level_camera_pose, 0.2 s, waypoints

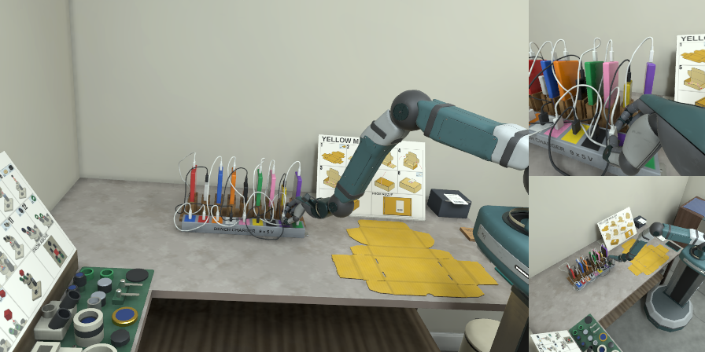R 124 655 1298, -67 73 8, -1 -13 99, 5, tips 19 32 108, 19 57 110, 6 45 63. Base. Camera 707, 4 37 93, 100 -10 0
R531664575433573508499487599005t500500500i500500500m500500500 B500500500

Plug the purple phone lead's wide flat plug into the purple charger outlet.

R531664572433574508498488599000t501510494i502485491m500499500 B500500501
